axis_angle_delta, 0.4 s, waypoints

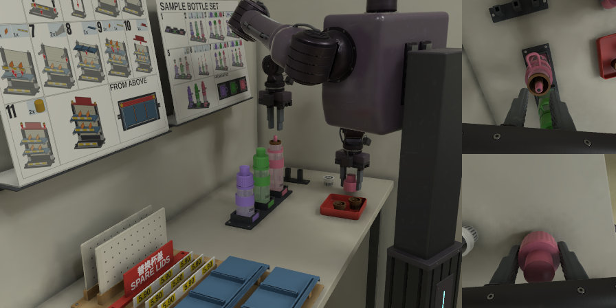R 347 -303 32, 0 1 -100, -99 -15 0, 50. L 512 -91 256, 0 -2 -100, -100 -8 0, 28. Base. Camera -659 1030 632, 75 -59 -28, -63 -78 -3

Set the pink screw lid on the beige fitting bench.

right position: 0.0 0.0 -1.6; rotation: 0.20 -0.77 0.60 0.1; gripper: 4.0
left position: -0.1 0.1 0.0
base: 0.0 0.0 0.0
